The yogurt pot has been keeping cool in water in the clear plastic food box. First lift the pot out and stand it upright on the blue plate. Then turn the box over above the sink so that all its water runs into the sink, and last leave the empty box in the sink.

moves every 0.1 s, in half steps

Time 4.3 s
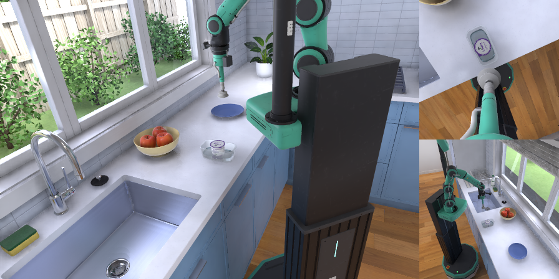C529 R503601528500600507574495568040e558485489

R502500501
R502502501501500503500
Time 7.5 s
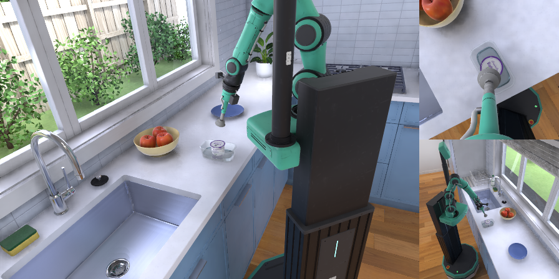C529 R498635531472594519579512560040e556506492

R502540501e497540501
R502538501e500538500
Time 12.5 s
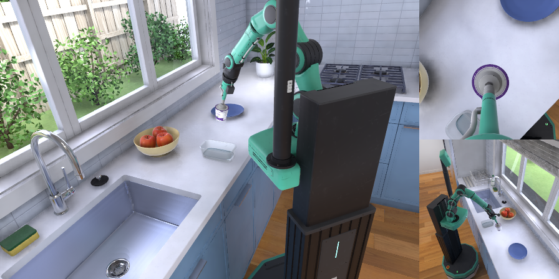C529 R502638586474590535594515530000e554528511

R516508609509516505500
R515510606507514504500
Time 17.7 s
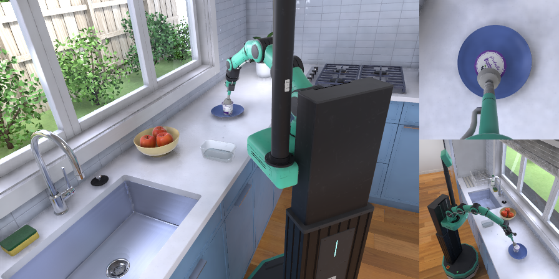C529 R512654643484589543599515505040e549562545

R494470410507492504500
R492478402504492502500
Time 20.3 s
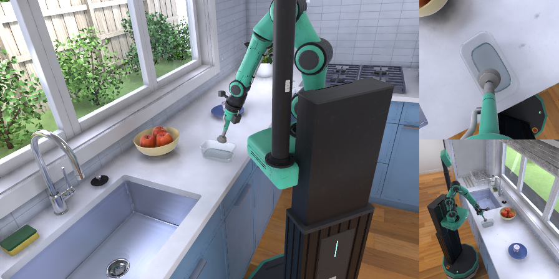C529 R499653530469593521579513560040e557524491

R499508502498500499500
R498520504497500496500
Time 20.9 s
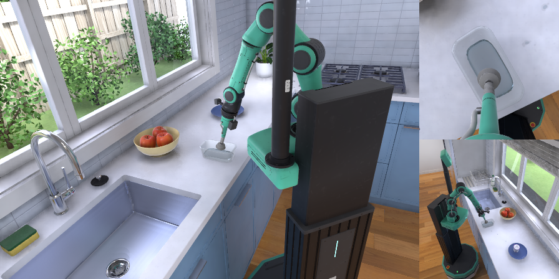C529 R496664532476596516580510559040e546530499

R491554509493500492500
R492544507496500495500
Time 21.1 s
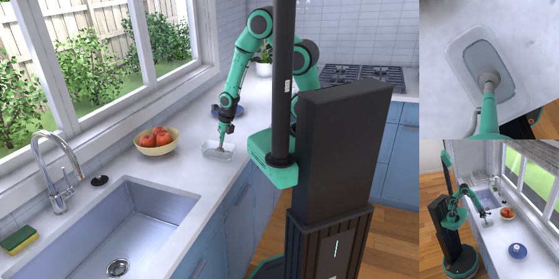C529 R495669533479597513580509559040e540534503

R494532506499500497500
R494524506
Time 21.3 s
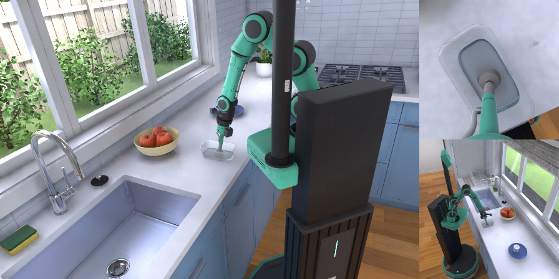C529 R494674533481597512580508559040e537537505

R494518506
R494516506
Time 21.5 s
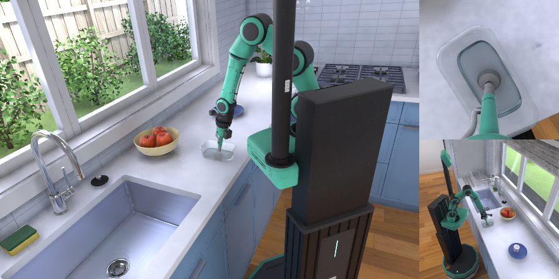C529 R493677534481597512580508559040e535539506

R495512504
R499508502
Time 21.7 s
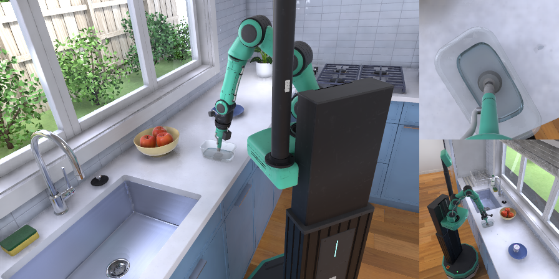C529 R492678535481597512580508559040e534540507

R502504501
hold
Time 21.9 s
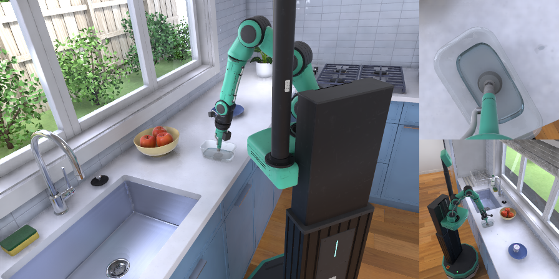C529 R492679535481597512580508559040e534540507

R502502501500500500460
hold
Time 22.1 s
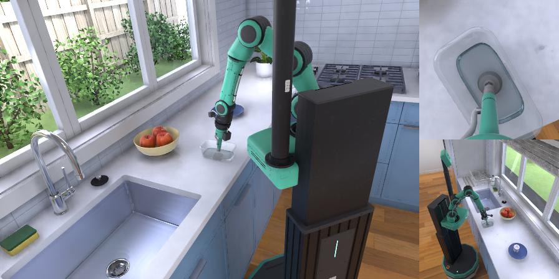C529 R492679535481597512580508559040e534540507

hold
hold
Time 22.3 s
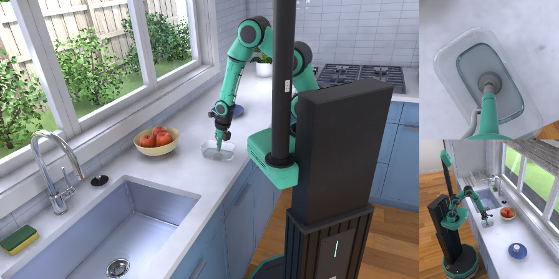C529 R492679535481597512580508559000e534540507

hold
hold
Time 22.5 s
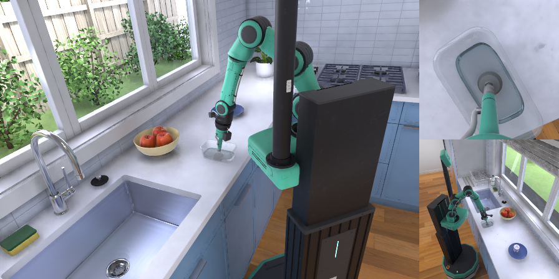C529 R493679534482598512580508559000e533541507

hold
R498492504
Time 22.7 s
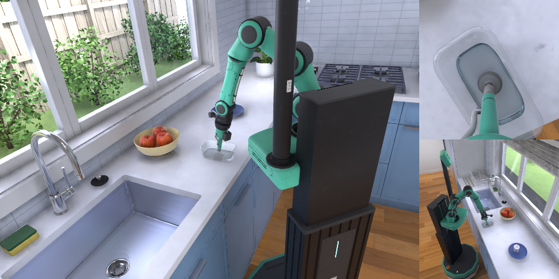C529 R493679535482598512580508559000e533541507

R499482502
R499468502
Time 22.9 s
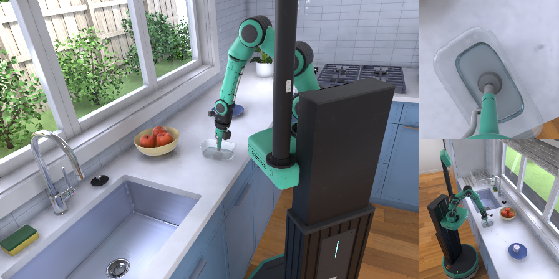C529 R492677535482598512580508559000e534540506

R496456500501498503500
R489448492501496503500
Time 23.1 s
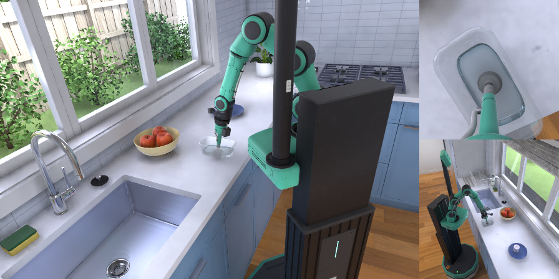C529 R492674534482598512580508559000e537537505

R480450482501492503500
R465456472501488503500
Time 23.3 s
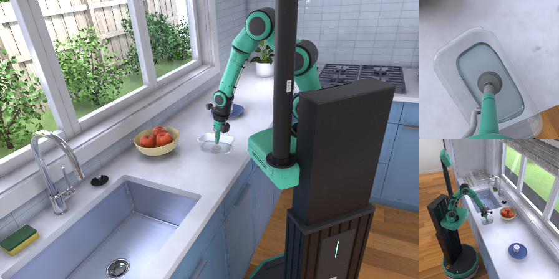C529 R491668533481597512579508561000e539533501

R453466461501484503500
R442480452501480503500
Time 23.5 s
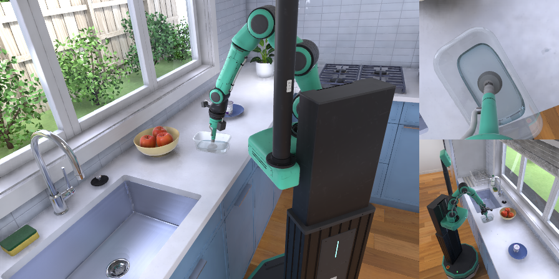C529 R485663528480597511574508566000e540532498

R432492445503478504500
R429500438502478505500
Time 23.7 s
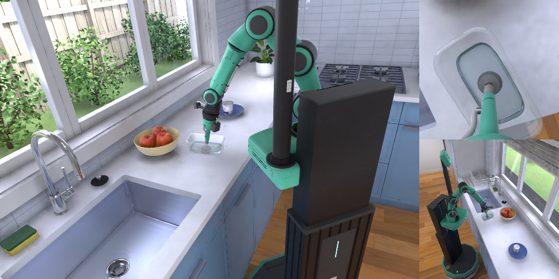C529 R478662522479597510569508572000e537533495

R428502436501478507500
R427502437501478507500
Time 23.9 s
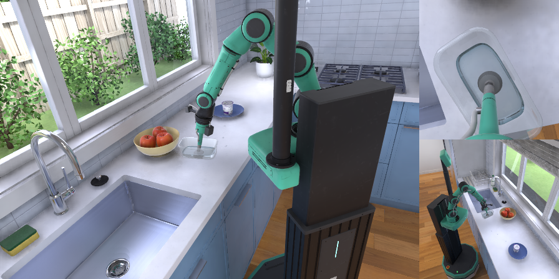C529 R470662514476597509562508578000e533534493

R427502437501478507500
R427502437500480509500
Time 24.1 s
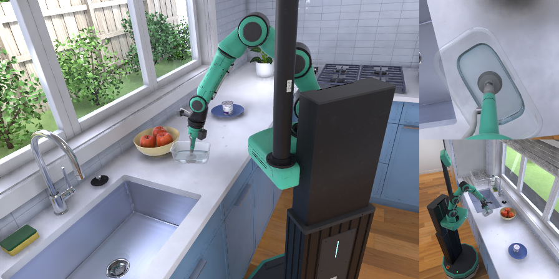C529 R462663507475596507555509583000e529536490

R427502437500482512500
R427502437500482512500
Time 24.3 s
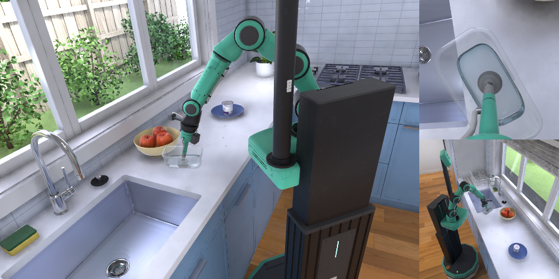C529 R454663500471596506549510586000e526539487

R427502437501482510500
R427502437500484512500
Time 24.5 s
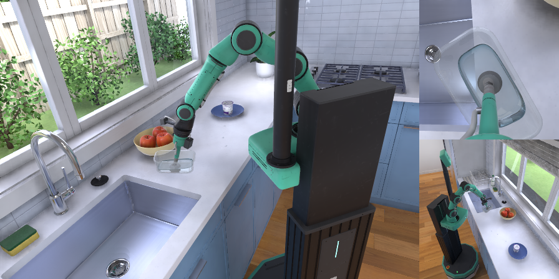C529 R446663493468595504543511590000e522541484

R424504438500484513500
R424502438500486513500
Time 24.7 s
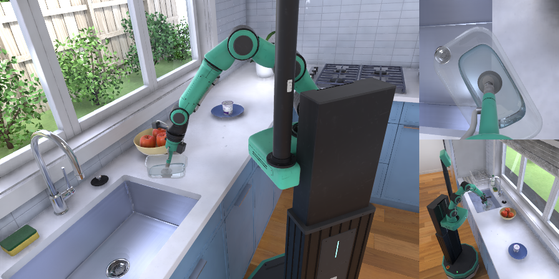C529 R438663486464593502537512592000e519544481

R425502436500486513500
R425502436500486513500
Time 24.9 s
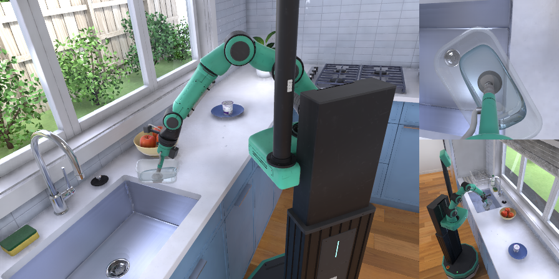C529 R430664479460592500532513594000e516548478

R427504437500488513500
R430502441499490515500
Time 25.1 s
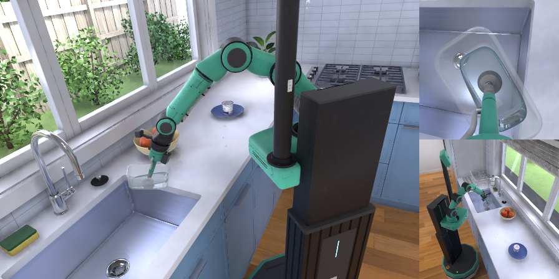C529 R422664471457590499527514595000e512552475

R436502447497490514500
R447502455498492512500
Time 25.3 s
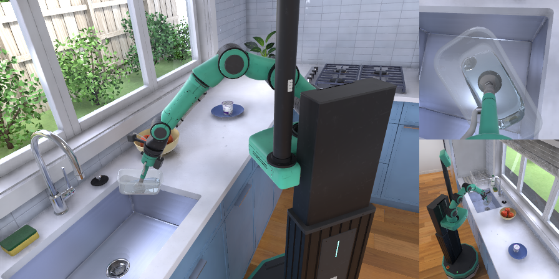C529 R417664467454589497523516596000e510556473

R457502465499494511500
R470502477498496508500
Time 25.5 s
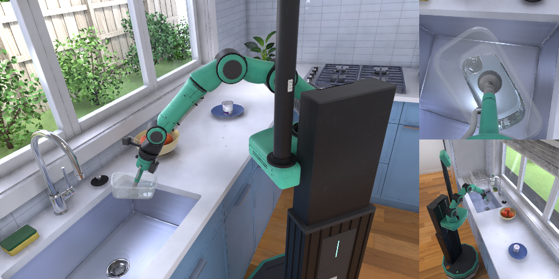C529 R412664462451587495520517597000e508558471

R480502487
R489500494500498504500
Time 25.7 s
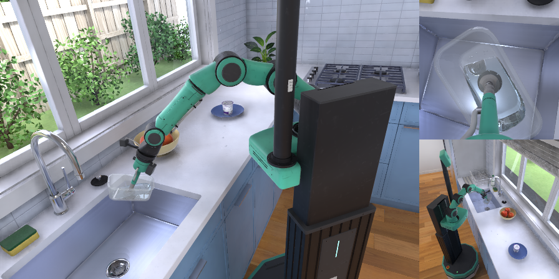C529 R409664459449586494519518597000e507560471

hold
hold
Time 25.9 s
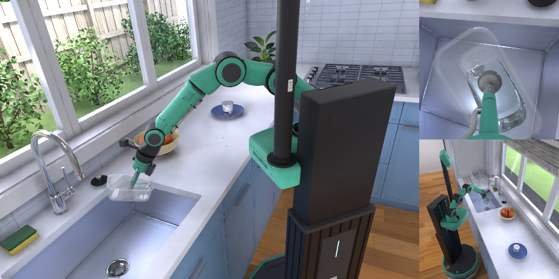C529 R409664459448585494518518597000e507560471

hold
hold
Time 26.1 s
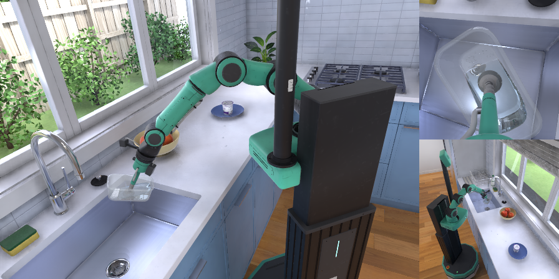C529 R409664459448585494518518597000e507560471

hold
R494502503
